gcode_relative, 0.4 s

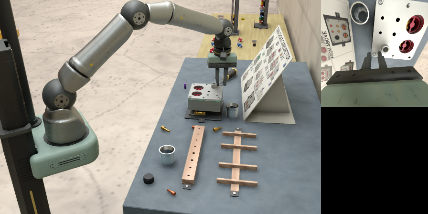R 679 -59 100, 0 -1 -100, -89 45 0, 19. Base. Camera -150 -1234 746, 37 80 -47, 90 -44 -4

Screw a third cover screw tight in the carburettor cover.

G91 G1 X0.1 Y-0.4 Z0.6 A0.0 B-0.1 C47.5 S18.7
